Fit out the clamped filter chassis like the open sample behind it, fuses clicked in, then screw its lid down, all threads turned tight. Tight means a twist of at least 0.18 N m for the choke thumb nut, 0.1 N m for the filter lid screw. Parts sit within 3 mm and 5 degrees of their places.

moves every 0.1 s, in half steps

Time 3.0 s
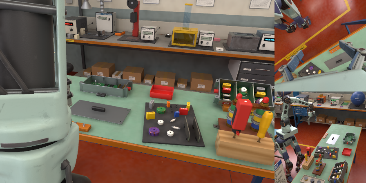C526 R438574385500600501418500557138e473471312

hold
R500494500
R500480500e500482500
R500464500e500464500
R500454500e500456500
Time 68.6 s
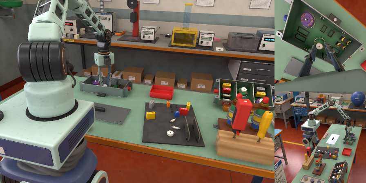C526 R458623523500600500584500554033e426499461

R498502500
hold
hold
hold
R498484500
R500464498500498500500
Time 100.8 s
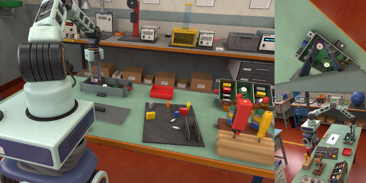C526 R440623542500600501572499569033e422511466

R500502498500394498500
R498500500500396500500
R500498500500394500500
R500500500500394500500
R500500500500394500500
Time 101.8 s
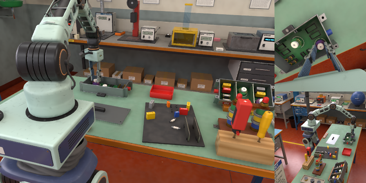C526 R440623542500600503408499538033e437507465

R500500500500394500500
R500500500500396500500
R500500500500394498500
R498500500500394498500
R500500500500394500500
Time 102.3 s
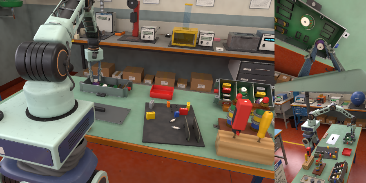C526 R440623542500600502417501444033e445508465

R500500500500394500500
R500500500502392500500
R498500500502392500500
R500500500500396498500
R500500500500396498500
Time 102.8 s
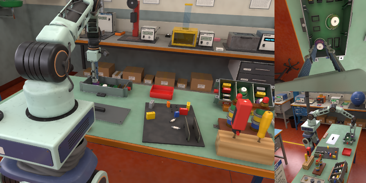C526 R440623542499600501502501400033e452510465

R500500500500394500500
R500500500500394500500
R500500500502396500500
R500500500502394500500
R500500500502396498500
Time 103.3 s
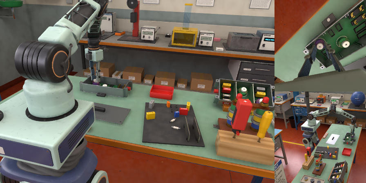C526 R440623542499600501579501438033e459513465

R500500500500394498500
R498500500500406500500
R502500500500420500480
R502500500502452500500
R500502500500490500500
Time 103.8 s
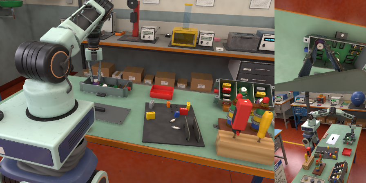C526 R440623542500600501598500521026e463516465

R500502500500534500500
R500502500500568500500
R500502500500592500500
R500502500498604502500
R500502500498610502500
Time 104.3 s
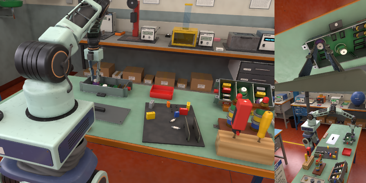C526 R440623542500600501591500458025e459514465

R500502500500610502500
R502502500500610500500
R502502500500608502500
R502502498500610502500
R502502498498612500500
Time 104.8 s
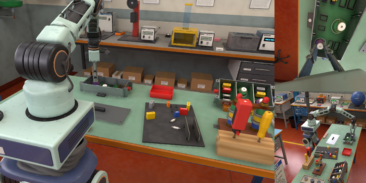C526 R440623542499600502510502401025e453510465

R502502498498610500500
R504502498498610500500
R504502496498610502500
R504502496498610502500
R504502496496612502500
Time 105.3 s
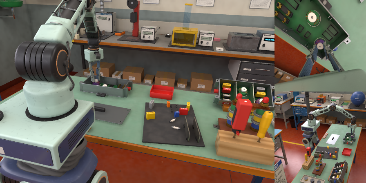C526 R440623543499600504420501440025e445507465

R502502496496610502500
R502502496496612502500
R502502496496612502500
R502502496498610502500
R502502494498608502500
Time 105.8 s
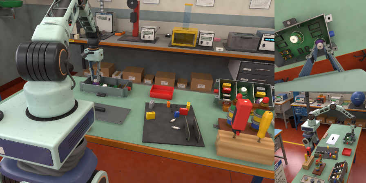C526 R440623543500600503408499538025e436507465

R502502496498610502500
R502502496498612502500
R502502496498612502500
R502502496500612502500
R502502496500610500500
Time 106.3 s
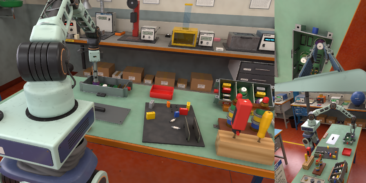C526 R440623542500600502485498599025e429509466

R500502496498610500500
R502502498498612500500
R502502498498608500500
R502502498498600500500
R502502500500584500500
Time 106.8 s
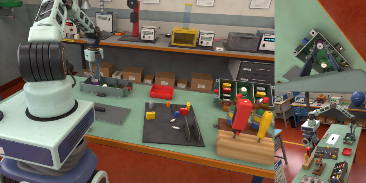C526 R440623542500600501574499567025e422512466

R500502502500552500500
R500502504500520500500
hold
hold
R502502502500528500500
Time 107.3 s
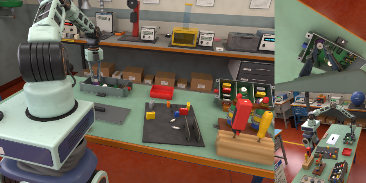C526 R440623542500600501588499547023e420513466

R502502502500556500500
R502502504502570500500
R502502504502568500500
R502502504500546500500
R504502502
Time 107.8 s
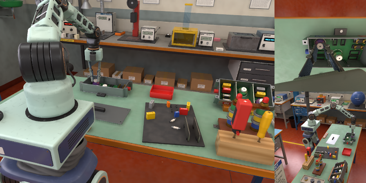C526 R439623542500600501600500500024e417514466

hold
hold
R504502502500504498510
R504502502500502498509
hold
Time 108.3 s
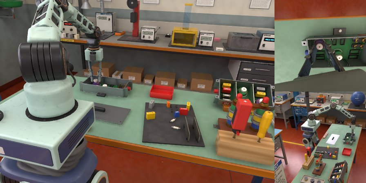C526 R440623542500600501600500498033e417515466

hold
hold
hold
R500482500
R502462498
R510436492500496500500
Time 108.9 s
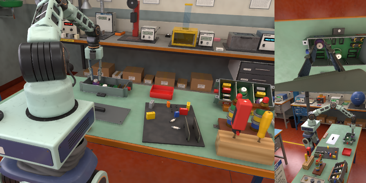C526 R440619542500600501600500498033e417512465

R523420483500490500500
R544426466500482500500
R562446451500474500521
R577468442498470500500
R587482436498466500500
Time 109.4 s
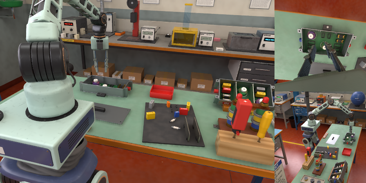C526 R453603532501600501599499517042e422496457

R587492432498464500500
R589490432498462500500
R589490434500464500500
R591490431500464500500
R587490432498464500500
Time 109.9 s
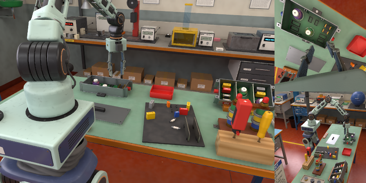C526 R477600513500600501588499548054e436484450

R591490431498462498500
R587492434498464498500
R591490433500464500500
R589490434500464500500
R589492432498462500500
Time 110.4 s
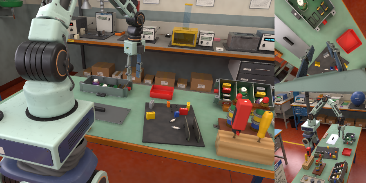C526 R502598494500600501566499575054e451478443

R583498438498464500500
R579512440500468500500
R570534449500472498500
R552554459500478498500
R533562474498486500500
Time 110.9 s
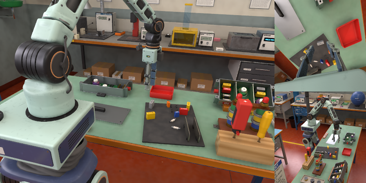C526 R520602480500600500544499590054e465479440

R517556487500494500500
R506540498
R500524500
R498512500
hold
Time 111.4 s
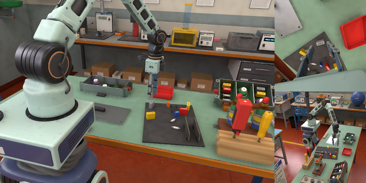C526 R524614478500600500539500592054e469484442

hold
hold
R500510502
R500522502
R500534502
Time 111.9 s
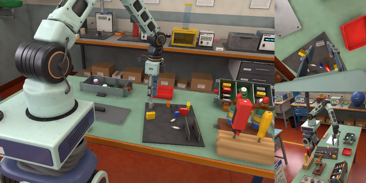C526 R524617478501600500540499592054e470485443

R500540500
R500536500
R500522500
R500510500
hold
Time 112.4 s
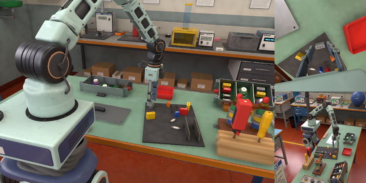C526 R524623478501600500540499592054e472489446

hold
R500500498500500500476
hold
hold
hold
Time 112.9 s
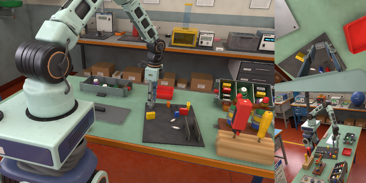C526 R524624478501600500540499592039e472489446

hold
hold
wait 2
R498484502500498500500
R494466504500496500500
R481446511500488500500
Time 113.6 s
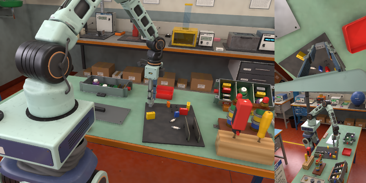C526 R523620479501600501538499592039e471487445

R463438518500478500500
R439446531498468500500
R424462538498460500500
R414478544500452500500
R410486546500448500500
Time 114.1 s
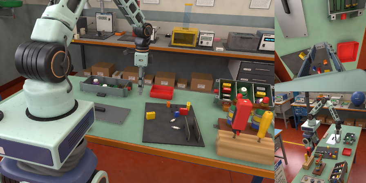C526 R509608486501600500512499599039e460479441

R408492547500450500500
R406492549500448502500
R408492547500448502500
R408492547500448500500
R408492547500450500500
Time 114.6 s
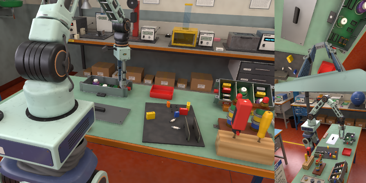C526 R481606500501600501459500591039e450477442

R408490547500450502500
R408490547500448502500
R406492549500448500500
R406492549502448500500
R410494546502450502500
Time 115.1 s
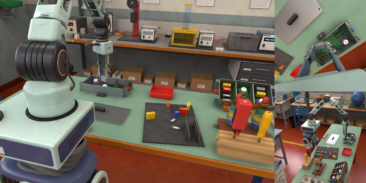C526 R456603513501600501421500561039e442479445

R416504544500452502500
R422522540500456500500
R434544533500464500500
R451556524502474500500
R473556513502484502500
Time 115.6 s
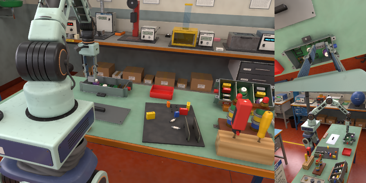C526 R437611523501600501404501529039e437487453

R486550507
R496536502500498500500
R500522500
R500508500502500500500
R500502500
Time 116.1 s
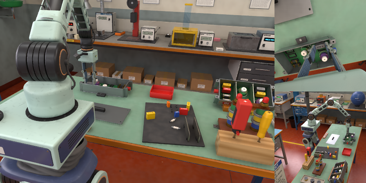C526 R435619524501600501403500525039e436492457

hold
hold
R500504500498500500500
R500508500
R500516500
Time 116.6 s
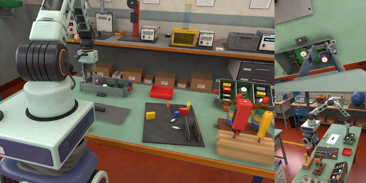C526 R435620524501600500403500525039e436493457

R500522500
R500520500
R502512500
R502506500
hold
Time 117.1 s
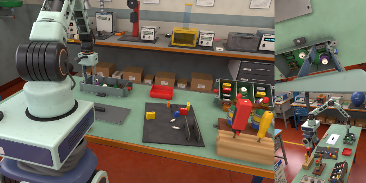C526 R435624524500600501403500525039e436495459

hold
R500504498498500500510
R500504498498500500507
hold
R500500500
hold
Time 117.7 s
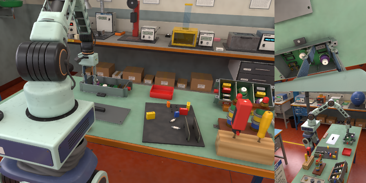C526 R435624524500600500403500525046e437495459

hold
R500482500
R500462500
R510436496
R523420489500498498500
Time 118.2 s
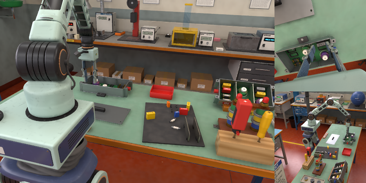C526 R436616523500600500403500525046e437491456

R545424480
R567440469500498500508
R586466460
R596484455500496500500
R602492453
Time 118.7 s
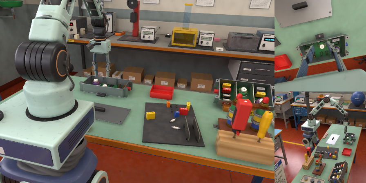C526 R458603513501600501402501522054e446479445

R600494453498498500500
R600494453500498500500
R602494451500496500500
R602492451
R602494451498498500500
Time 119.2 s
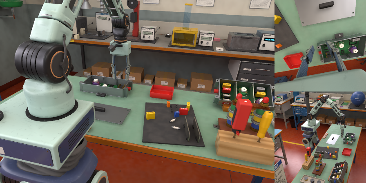C526 R482601501500600501402500520054e458475437

R600494451500498500500
R602492451500496500500
R602492453
R602494453500498498500
R600496453500498498500
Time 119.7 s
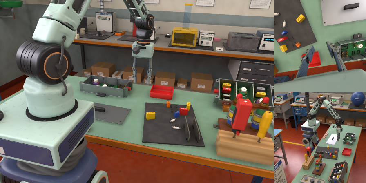C526 R510599488500600501402500517054e471475430

R600494453500496500500
R602494453
R598494453500498500500
R602492451500498498500
R600494453500496498500
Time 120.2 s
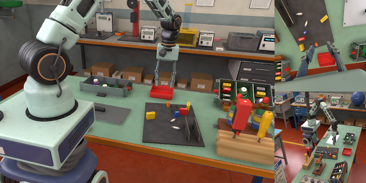C526 R540597473500600501401500514054e483479425

R600502453
R592514457500498500500
R578536462500498498500
R561556473500498498500
R537560482
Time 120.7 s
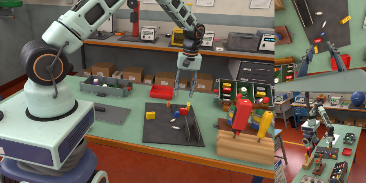C526 R561606463500600500401500512054e497489422

R520556491
R506540498
R500524500
R498512500
hold
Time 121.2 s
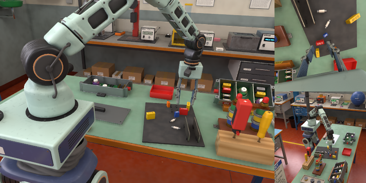C526 R562614462500600500401500512054e501494424

hold
R500510500
R500522500
R500534500
R500540500
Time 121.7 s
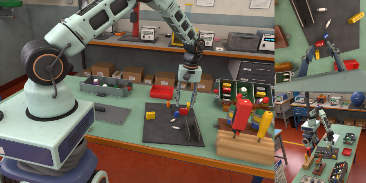C526 R562618462500600500401500512054e502496424

R500534500500500498500
R502522500
R500510500
hold
hold
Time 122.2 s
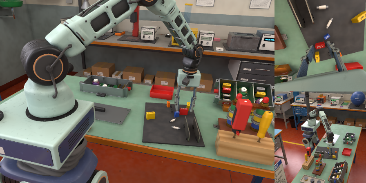C526 R562624462501600500401501512054e503499426

R500498500500500500476
hold
hold
hold
hold
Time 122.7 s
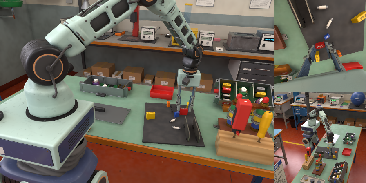C526 R562623462501600500401501512039e503499426

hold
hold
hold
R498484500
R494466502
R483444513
